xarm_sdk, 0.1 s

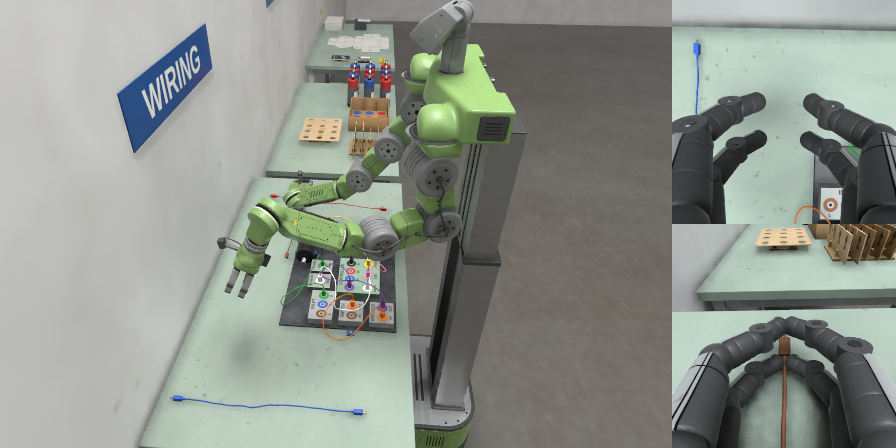R 521 -534 828, 1 -95 -31, -100 -1 0, 0, tips 18 -4 147, 18 7 147, -18 8 147, -18 -8 147. L 570 335 1042, 41 0 -91, 0 -100 0, 30, tips 18 23 147, 18 -23 147, -18 -23 147, -18 23 146. Base. Camera 227 1238 1925, 7 -80 -59, -100 -8 0
right.set_servo_cartesian([521.3, -533.9, 828.4, 179.6, -71.9, -89.2])
right.set_gripper_position(0)
right.move_thumb(18.4, -3.8, 146.7)
right.move_index(18.4, 6.9, 146.8)
right.move_middle(-18.4, 8.0, 146.7)
right.move_ring(-18.4, -8.2, 147.2)
left.set_servo_cartesian([569.6, 334.8, 1041.8, -179.8, -23.9, -0.3])
left.set_gripper_position(200)
left.move_thumb(18.4, 22.8, 146.9)
left.move_index(18.4, -22.8, 146.6)
left.move_middle(-18.4, -22.8, 146.6)
left.move_ring(-18.4, 22.9, 146.3)
base.move(0.0, 0.0, 0.0)

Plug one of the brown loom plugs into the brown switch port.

right.set_servo_cartesian([521.2, -534.1, 847.1, 179.9, -72.0, -89.4])
right.move_thumb(18.4, 9.7, 139.7)
right.move_index(18.4, -12.6, 136.4)
right.move_middle(-18.4, -11.5, 137.2)
right.move_ring(-18.4, 12.3, 136.7)
left.set_servo_cartesian([569.4, 334.9, 1042.0, -179.8, -23.9, -0.3])
left.set_gripper_position(201)
left.move_index(18.4, -22.9, 146.5)
left.move_middle(-18.4, -22.9, 146.5)
left.move_ring(-18.4, 23.0, 146.2)
base.move(0.0, -0.1, 0.0)
